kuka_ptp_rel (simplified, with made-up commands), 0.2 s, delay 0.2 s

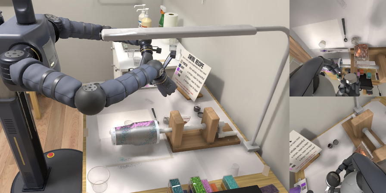R joints 86 37 -89 86 89 -49 103, 639 -46 222, -6 85 -52, 74 -31 -60, 23, tips 15 19 125, 14 68 126, 7 45 64, -10 43 57, -22 41 52. L joints 69 35 -67 89 -74 55 -5, 607 -3 242, 47 -88 -7, 45 18 88, 56, tips 16 -11 124, 24 -82 126, 6 -83 126, -10 -40 66, -22 -39 60. Torso joints 663. Base. Camera 458 -1022 811, 7 83 -56, 100 -6 3

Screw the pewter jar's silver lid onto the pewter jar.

R: PTP_REL {A1 -5.66, A2 1.49, A3 6.76, A4 -0.46, A5 9.12, A6 4.10, A7 -15.95}
R: GRIP(7.3)
R: SET_thumb({thumb_x 0.1, thumb_y 2.8, thumb_z -0.9})
R: SET_index({index_x 0.5, index_y -3.2, index_z -1.0})
L: PTP_REL {A1 -4.19, A2 -0.72, A3 4.64, A4 -1.74, A5 4.92, A6 -0.49, A7 -11.47}
L: GRIP(56.7)
